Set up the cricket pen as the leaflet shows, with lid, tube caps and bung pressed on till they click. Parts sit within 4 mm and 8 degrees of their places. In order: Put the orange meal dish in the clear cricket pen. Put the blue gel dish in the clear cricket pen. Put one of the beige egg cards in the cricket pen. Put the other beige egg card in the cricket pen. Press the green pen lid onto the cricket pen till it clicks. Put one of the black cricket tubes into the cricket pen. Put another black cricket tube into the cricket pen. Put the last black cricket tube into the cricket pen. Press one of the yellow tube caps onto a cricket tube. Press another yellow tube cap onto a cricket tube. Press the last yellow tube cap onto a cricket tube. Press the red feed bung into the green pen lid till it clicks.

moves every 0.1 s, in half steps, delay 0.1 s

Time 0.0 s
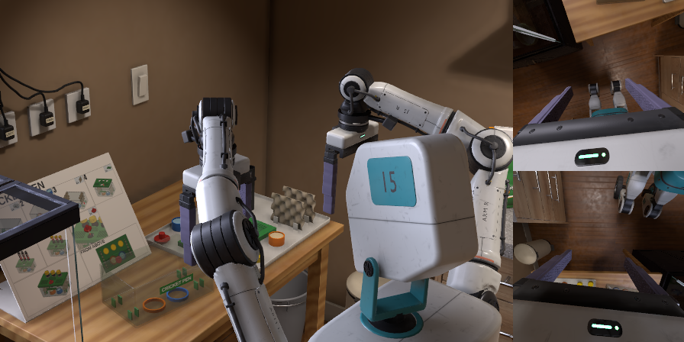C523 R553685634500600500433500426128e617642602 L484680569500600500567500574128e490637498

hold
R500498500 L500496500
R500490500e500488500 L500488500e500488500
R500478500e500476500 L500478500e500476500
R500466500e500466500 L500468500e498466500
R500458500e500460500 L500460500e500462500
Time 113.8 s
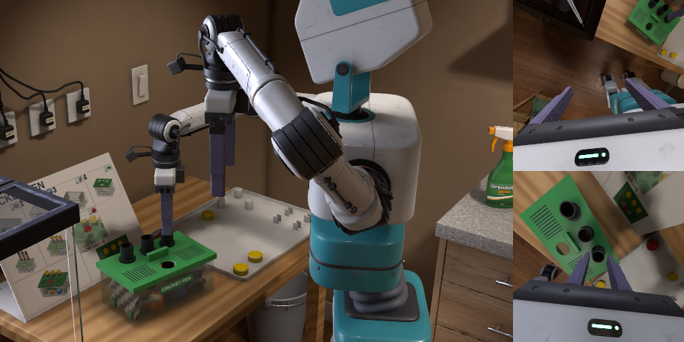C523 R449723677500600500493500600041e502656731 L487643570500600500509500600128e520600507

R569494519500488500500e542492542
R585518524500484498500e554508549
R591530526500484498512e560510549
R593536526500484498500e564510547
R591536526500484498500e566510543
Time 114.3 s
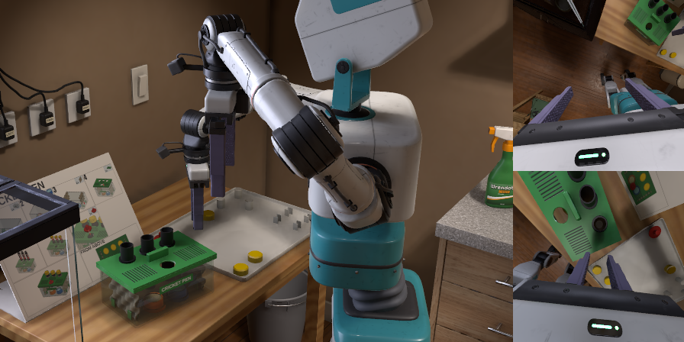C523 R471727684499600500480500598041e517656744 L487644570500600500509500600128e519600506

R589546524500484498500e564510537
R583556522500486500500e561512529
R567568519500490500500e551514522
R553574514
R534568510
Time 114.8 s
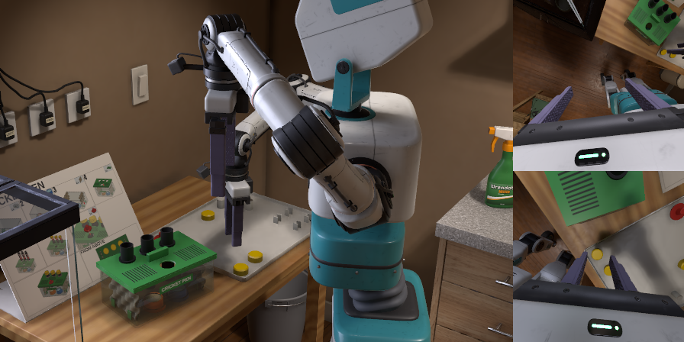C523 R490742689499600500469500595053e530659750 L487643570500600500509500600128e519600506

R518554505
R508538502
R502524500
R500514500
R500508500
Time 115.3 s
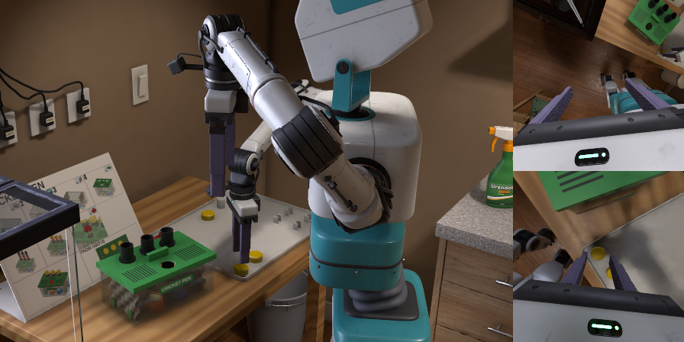C523 R494753690500600500469500595053e532663750 L487643570500600500509500600128e520600507

hold
hold
R500500500
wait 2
R500500500500492500496
R500500502500482500500
R500500502500472500500
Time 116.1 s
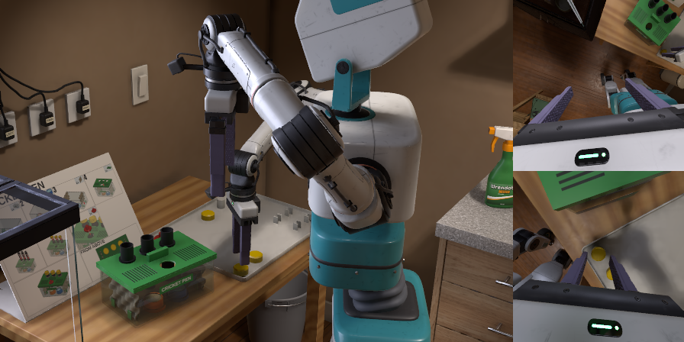C523 R494754690500600500465500594053e532663750 L487643570500600500509500600128e520600507

R500502502500466500500
R500502500500464500500
R500502500500464500500
R500500500500464500500
R500500502500462500500
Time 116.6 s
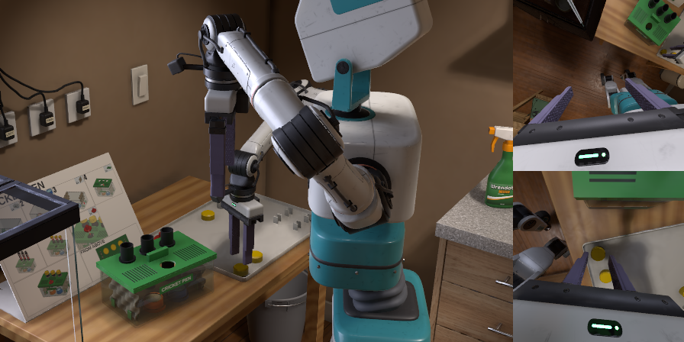C523 R494754690500600500440500580049e532663751 L487643570500600500509500600128e520600507

R500502502500462500500
R500502502500464500500
R500502500500464500500
R500500500500464500500e492490498
R498500500500464500500
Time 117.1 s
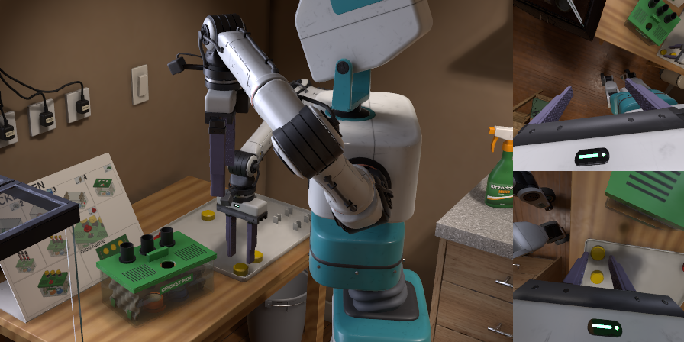C523 R494755690500600500416500554049e532663751 L487643570500600500509500600128e520600507

R500500500500464500500
R502502502500462498500
R500502502500462500500
R498502502500464500500
R500500502500464500500
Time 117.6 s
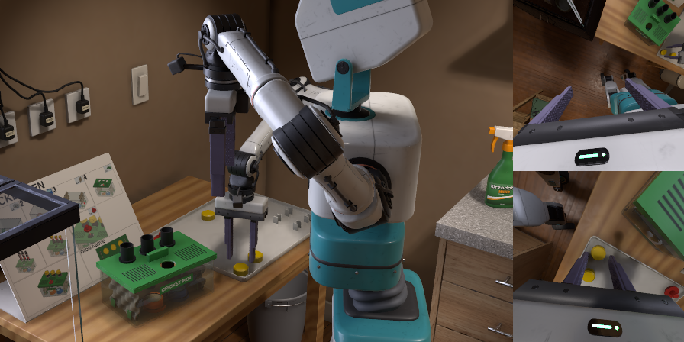C523 R494755691500600500402500518049e531661751 L487643570500600500509500600128e520600507

R500500500500466500500
R500500500500470500500
R500502500500476500500
R500502502500484500500
R500500502500490500500
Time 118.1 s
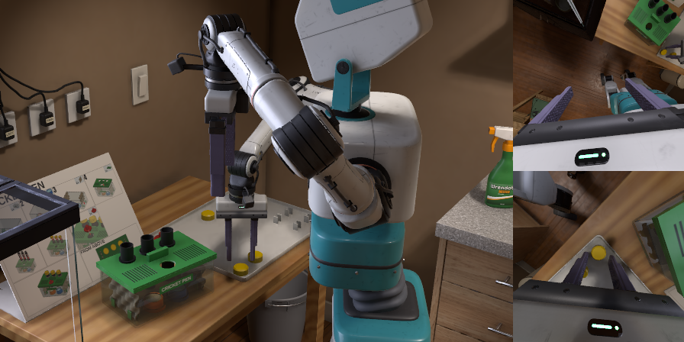C523 R494755691500600500400500492049e531661751 L487643570500600500509500600128e520600507

R500500500500494500500
hold
hold
hold
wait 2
R500508500
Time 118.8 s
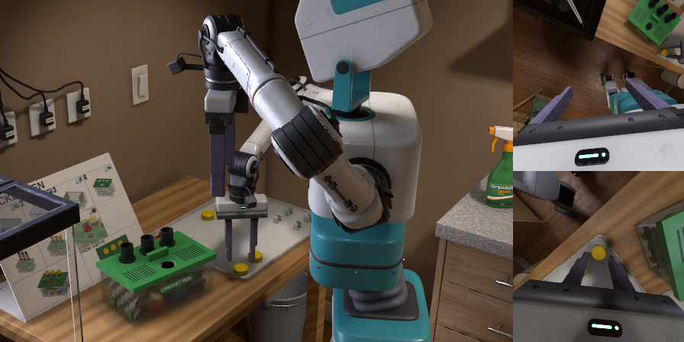C523 R494755691500600500401500486049e531661751 L487643570500600500509500600128e520600507

R500518500
R500528502
R500532502
R500528500
R500520498
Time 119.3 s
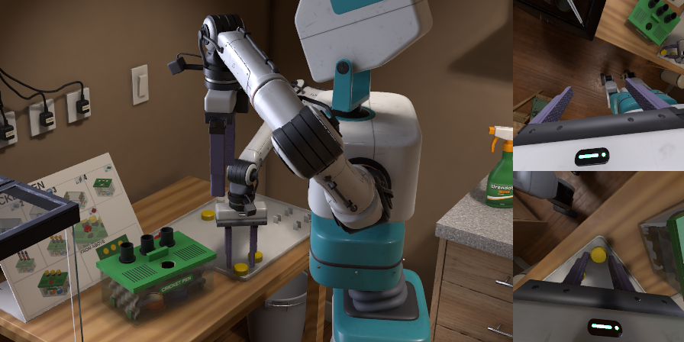C523 R494761691500600500401500486049e530663750 L487643570500600500509500600128e520600507

R500512500
hold
hold
R500500500500500500481
hold
hold
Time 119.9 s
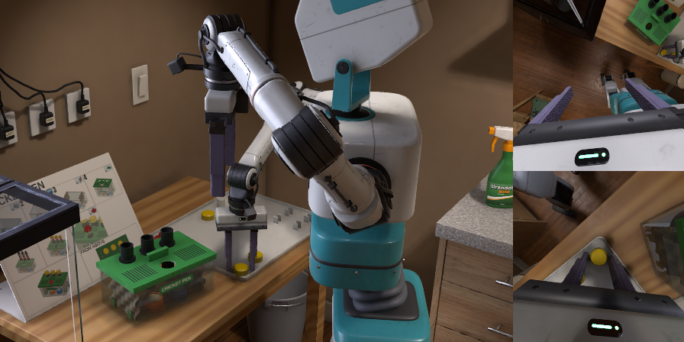C523 R494764691500600500401500486048e530664749 L487643570500600500509500600128e520600507

hold
hold
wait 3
R500484500
R500466500
R498442500500504500500
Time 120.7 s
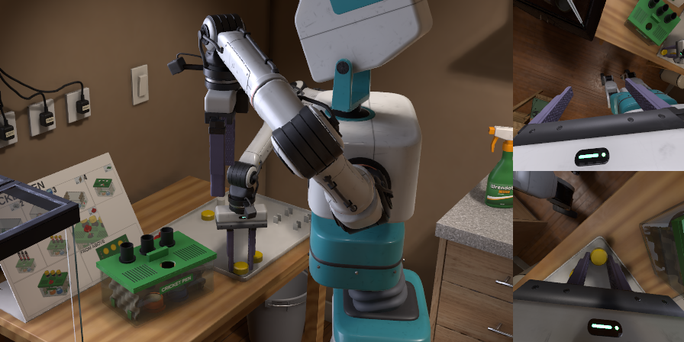C523 R494760691500600500401500486040e531663750 L487643570500600500509500600128e519600507

R494422498500508500500e508466508
R484406493500514500500
R475402485500518498500
R457408478500520498500
R441416471500520498500
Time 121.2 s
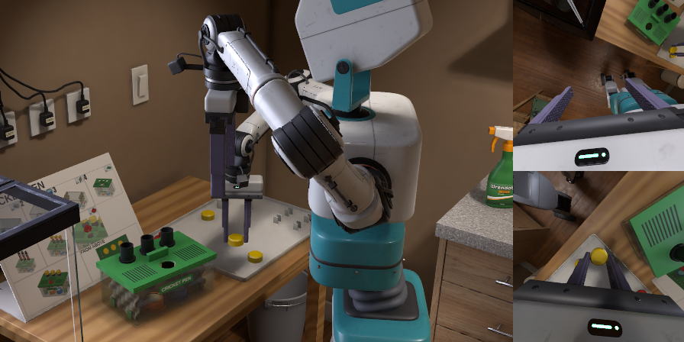C523 R489738689500600499400500498040e531656751 L487643570500600500509500600128e519600507

R428432463500522498500
R416446458500522500500
R408462456502522502500e422480450
R406472454500522502500e425484442
R404478452500522502500
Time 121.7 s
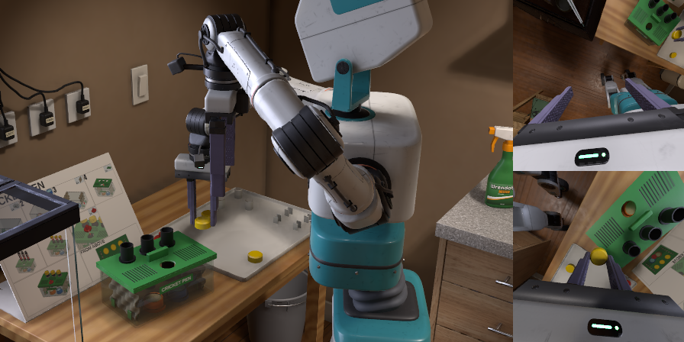C523 R467723678501600500402500519040e513651741 L487643570500600500509500600128e520600507

R404482452500522502500
R402482453500522502500
R402482453500522502500
R404484454500518504500
R408488456500516504500
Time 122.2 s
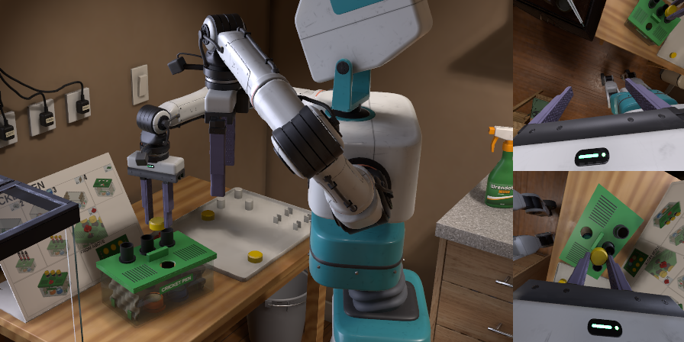C523 R441717665502600500408502539040e494649722 L487643570500600500509500600128e520600507

R424502464500512504500
R445518475500506504500
R468526489
R486526497
R496518500
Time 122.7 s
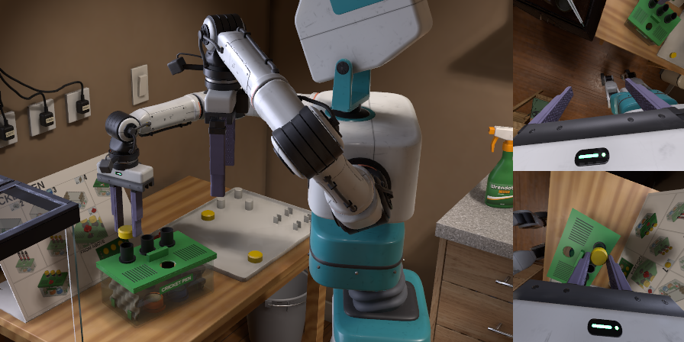C523 R426720658500600499411500545040e486650704 L487643570500600500509500600128e520600507

R500510500500500500500
R500504500
hold
hold
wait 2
R500510500
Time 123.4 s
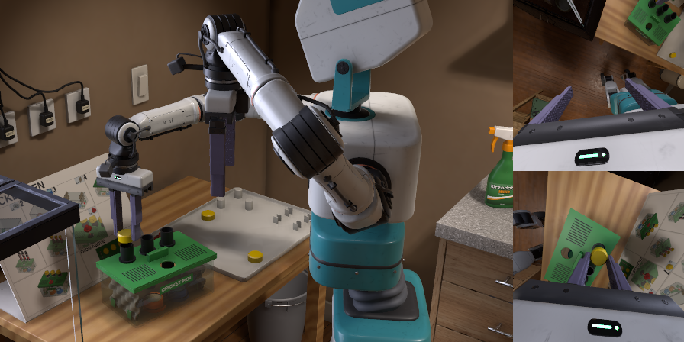C523 R426722658500600499411500545040e486651704 L487643570500600500509500600128e520600507

R500518500
R500522500
R500522502
R500522502
R500518500
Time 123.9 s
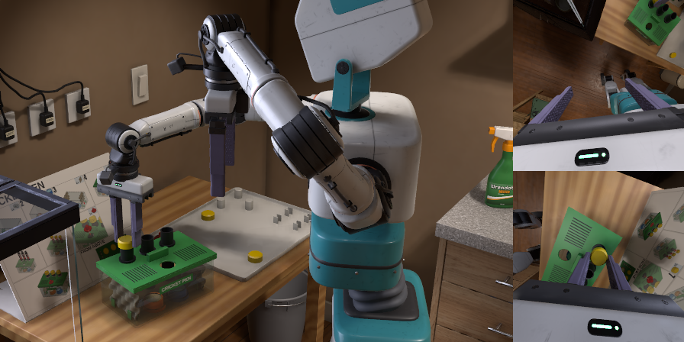C523 R426727658500600499411500545040e486654704 L487643570500600500509500600128e520600507

R500510500
hold
R500500500
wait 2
R500504500
R500510500
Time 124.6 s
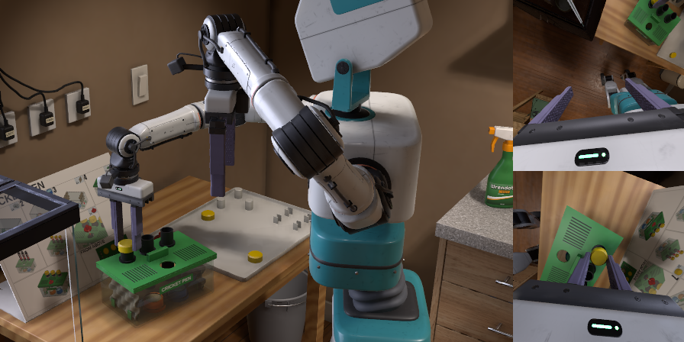C523 R426729658500600499411500545040e486655703 L487643570500600500509500600128e520600507

R500514500
R500520500
R500524500
R500528500
R500528500
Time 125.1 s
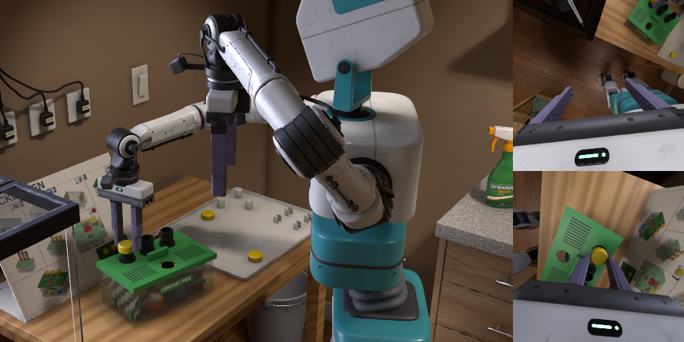C523 R426729658499600499411500545040e486655703 L487643570500600500509500600128e519600507

hold
hold
R500514500502500498511
R500502502
R500500500
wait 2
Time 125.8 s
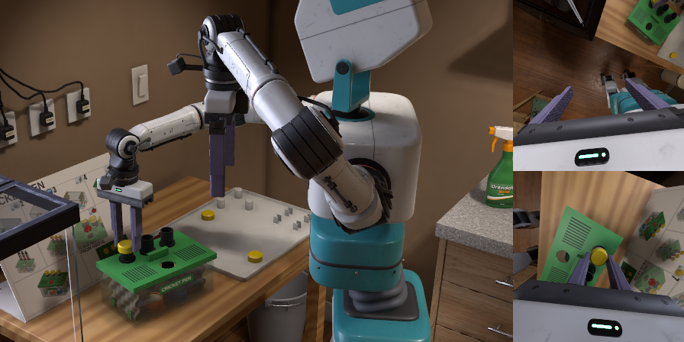C523 R426729658500600500411500545041e486655703 L487644570500600500509500600128e520600507

hold
hold
hold
R500486500
R502468502
R510448508500492500500
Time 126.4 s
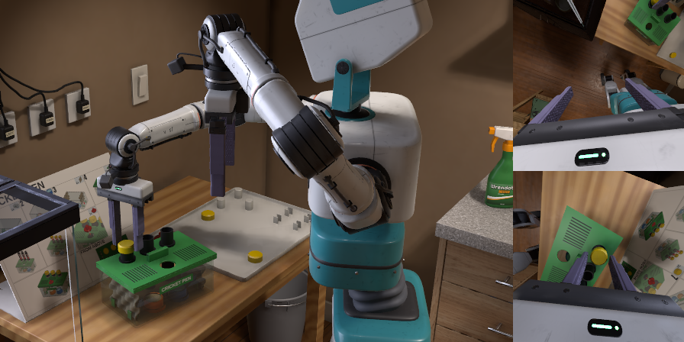C523 R426726658500600500411500545051e486653704 L487643570500600500509500600128e520600507

R525438517500482500500
R551452532500474500500
R576476548500468498500
R586498554500464498500
R586512554500464498500
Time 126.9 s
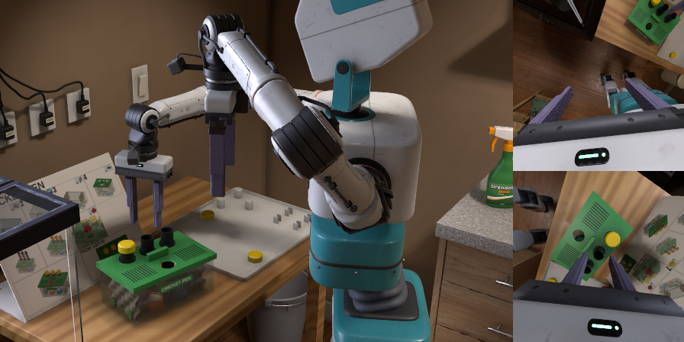C523 R439716666499600500403499525051e491649716 L487643570500600500509500600128e520600507

R584518554500464498500
R582516552500464498516e559500567
R580516550500462498500
R578516550500462496500
R578516550500464496500
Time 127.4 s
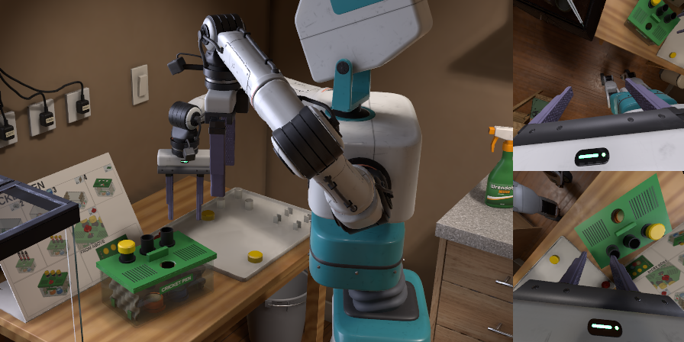C523 R463720681499600500401499487067e511650740 L487643570500600500509500600128e520600506

R580516550500464498500
R582516552500464498500
R582516554502464498500
R584520554502464498500
R584530554500466498500
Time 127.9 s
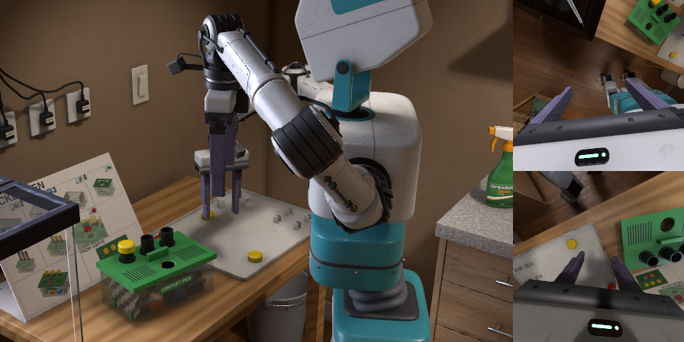C523 R485725695499600500411499454067e534651753 L487643570500600500509500600128e520600507

R578546550500470498500
R570562545500476498500
R554576535500486498500
R539586524
R521578515502500500500
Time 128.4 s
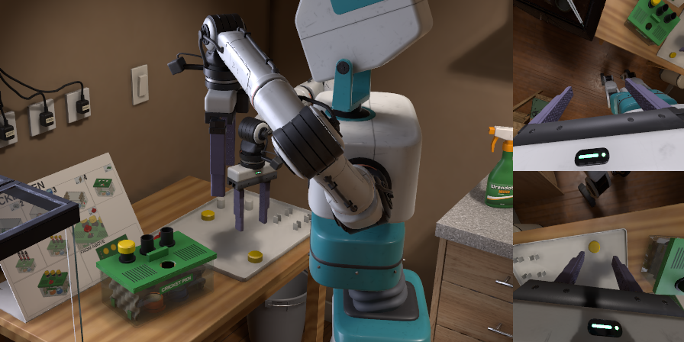C523 R502743706500600499421500438067e554653756 L487643570500600500509500600128e520600507

R510560508
R504540502
R500526500
R500514498
R500508500
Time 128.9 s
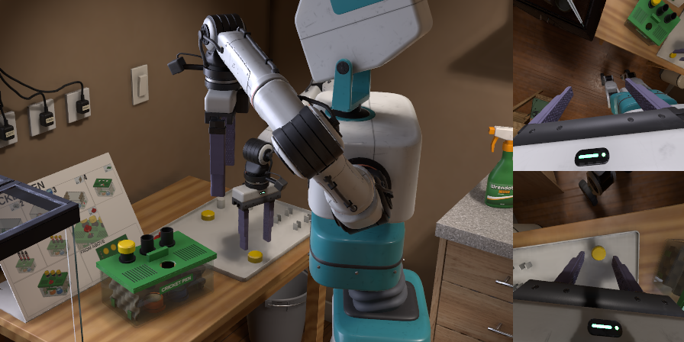C523 R503753707500600500421500438067e552655756 L487643570500600500509500600128e520600507

hold
hold
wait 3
R500510500
R500522500
R500532500e482504497
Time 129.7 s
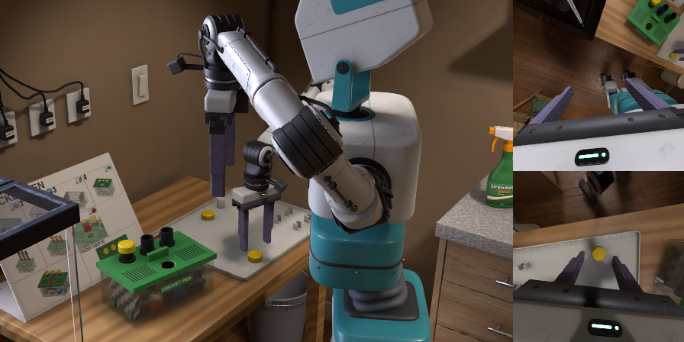C523 R503755707500600500421500439067e551656756 L487643570500600500509500600128e520600507

R498536500
R498532500
R500524500
R502512500
R500504500
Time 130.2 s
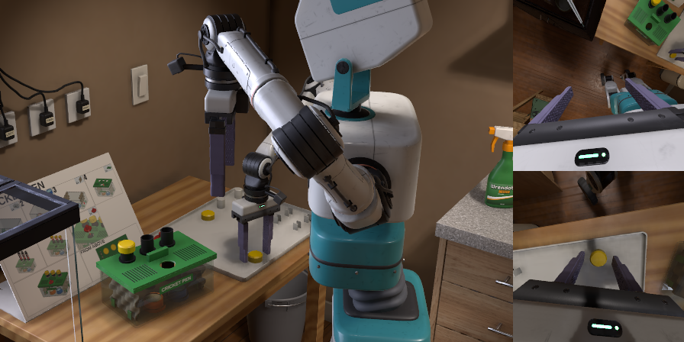C523 R503763707500600500421500439067e547658755 L487643570500600500509500600128e520600507

hold
R500500500500500500463
hold
hold
hold
hold
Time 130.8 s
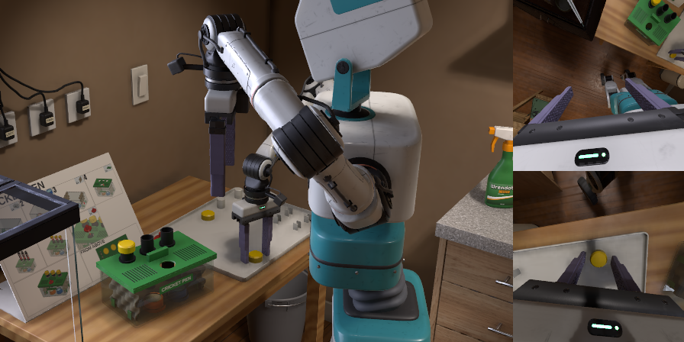C523 R503763707500600500421500439051e547658755 L487643570500600500509500600128e520600506

hold
hold
hold
R500486500
R498468500500502500500
R494440498500508500500
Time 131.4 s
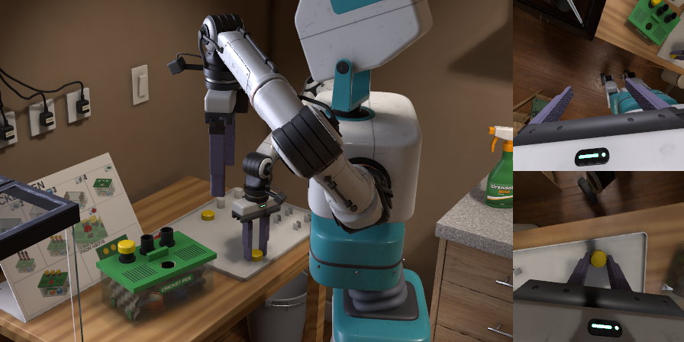C523 R503761707500600500421500439040e547658755 L487643570500600500509500600128e520600506

R490418494500514500500
R479406485500518500500
R465404478500520498500
R449412470500522498500
R436424461500524498500
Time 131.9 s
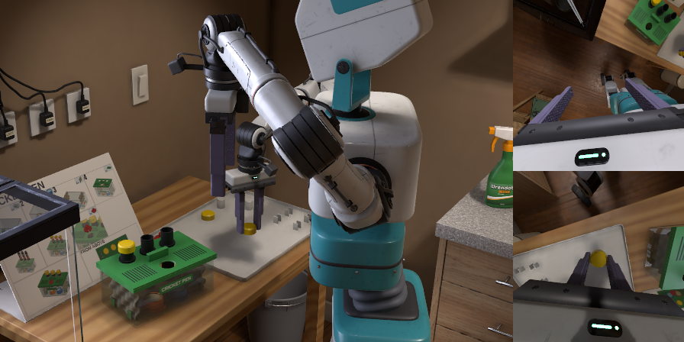C523 R495736702500600500412500453040e547653756 L487643570500600500509500600128e519600507

R424440454500524500500e409490478
R418454448500524500500e401484469
R412464446500526500500e402488461
R410472446500526500500
R408476446498524502500
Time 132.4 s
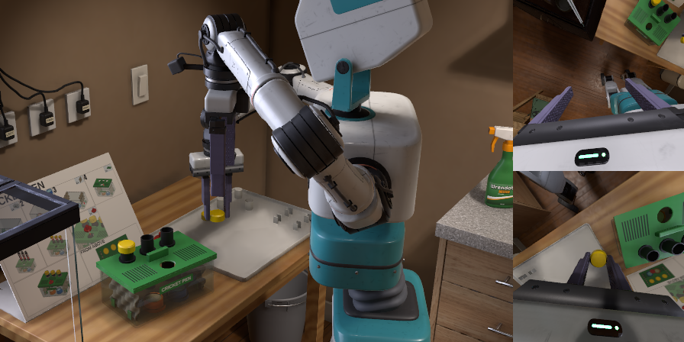C523 R473724689501600500403501476040e520650746 L487643570500600500509500600128e520600507

R408478446500524502500
R409478444500522502500
R408478446500522502500
R410478446500520504500
R414482448500518504500
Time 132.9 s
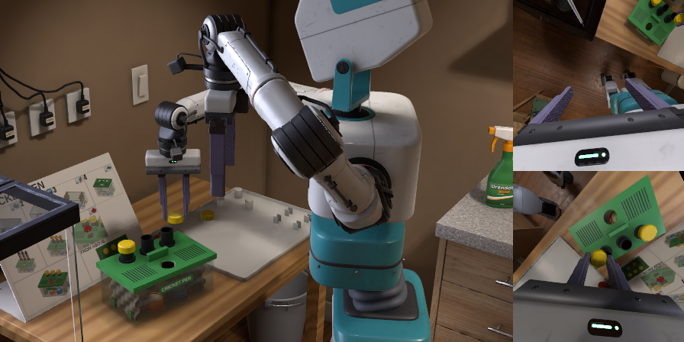C523 R451718675502600500400502495040e503649732 L487643570500600500509500600128e520600507

R430498459500512502500
R449516472500506502500
R471524487
R488524495
R496516500500500502500
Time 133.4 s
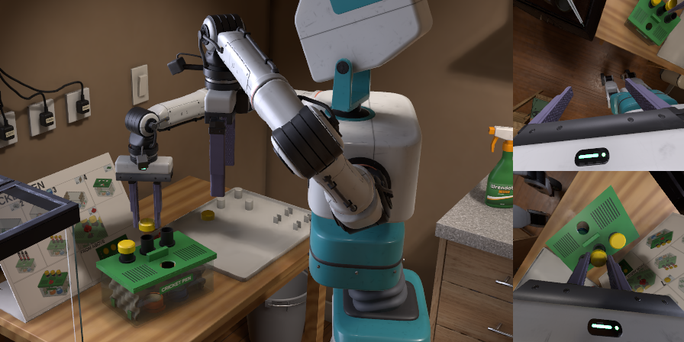C523 R437720667501600500400501503040e492650717 L487643570500600500509500600128e520600507

R498510500
hold
hold
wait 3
R500510502
R500518502
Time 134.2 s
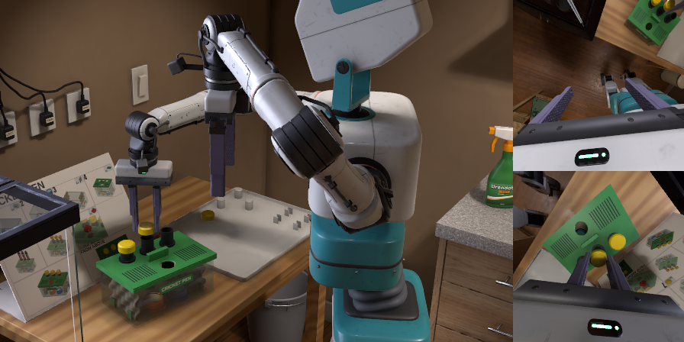C523 R436722666500600500400500503040e492652717 L487643570500600500509500600128e520600506

R500522500
R500522500
R500522500
R500518500
R500510500
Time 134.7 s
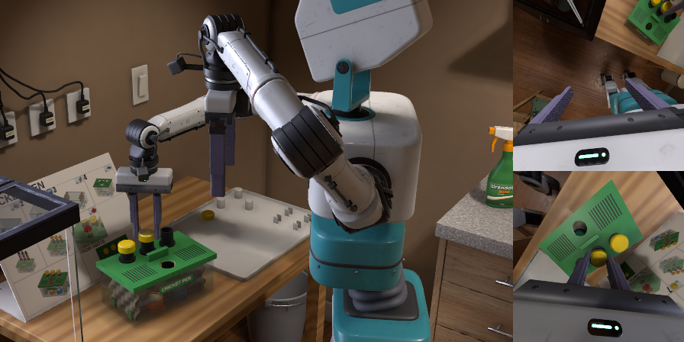C523 R436728667500600500400500503040e492654717 L487643570500600500509500600128e520600506

hold
hold
R500504500
R500510500
R500514500
